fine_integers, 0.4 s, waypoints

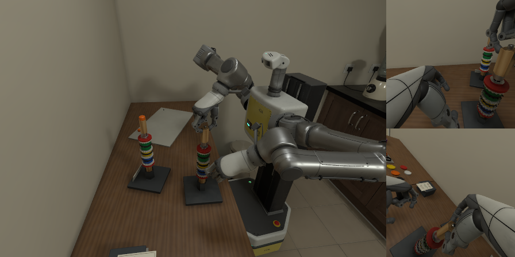R 498 248 326, 0 0 -100, 97 24 0, 12, tips 16 31 122, 18 70 123, 7 48 67, -11 47 60. L 479 372 230, 8 -49 -87, -99 -16 0, 32, tips 14 -17 123, 16 -84 124, 7 -47 80, -11 -43 71. Base. Camera 691 834 710, -21 -83 -52, -97 23 2
49763,24846,32644,19404,24667,-23,1209,1646,3098,12215,1799,7014,12350,702,4838,6745,-1076,4667,6038,47895,37244,23019,20925,-17841,5585,3162,1418,-1743,12287,1614,-8354,12443,677,-4694,7975,-1071,-4335,7085,0,0,0

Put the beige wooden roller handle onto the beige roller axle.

49729,24822,32540,12058,29013,23,1712,1542,2678,12223,1697,7531,12358,702,4840,6737,-1075,4674,6038,47893,37257,23014,20924,-17842,5585,3147,1420,-1668,12311,1608,-8400,12372,679,-4668,7933,-1069,-4305,7068,10,-5,-1
